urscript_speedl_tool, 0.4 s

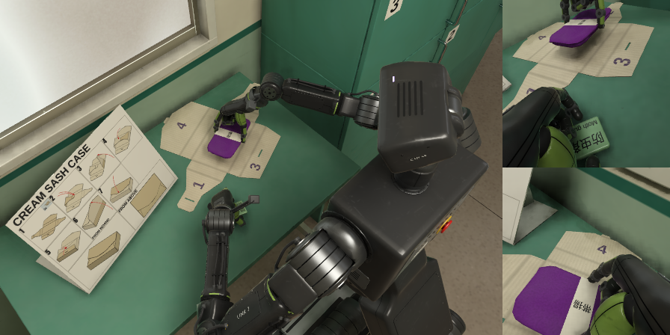R -73 1168 912, -15 93 -34, -91 1 42, 55, tips 15 -2 125, 15 92 126, 6 45 62, -10 43 56, -22 42 50. L -44 1228 671, 35 92 16, 42 0 -91, 32, tips 16 -14 109, 16 -80 109, 6 -44 75, -10 -40 66, -22 -39 59. Base. Camera 2028, 0 83 56, 100 0 0

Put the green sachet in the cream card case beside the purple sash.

speedl(in_tool([-0.042, 0.056, 0.057, 0.01, -0.01, -0.05]), a=5) # right
rq_move(148) # right
set_thumb([0.000, 0.000, 0.000]) # right
set_index([0.000, 0.000, 0.000]) # right
set_middle([0.000, 0.000, 0.000]) # right
set_ring([0.000, 0.000, 0.000]) # right
set_little([0.000, 0.000, 0.000]) # right
speedl(in_tool([0.000, 0.000, 0.000, 0.00, 0.00, 0.00]), a=5) # left
rq_move(168) # left
set_thumb([-0.002, 0.003, 0.000]) # left
set_index([0.000, 0.000, 0.000]) # left
set_middle([0.000, 0.000, 0.000]) # left
set_ring([0.000, 0.000, 0.000]) # left
set_little([0.000, 0.000, 0.000]) # left
set_base([0.000, 0.000, 0.000])
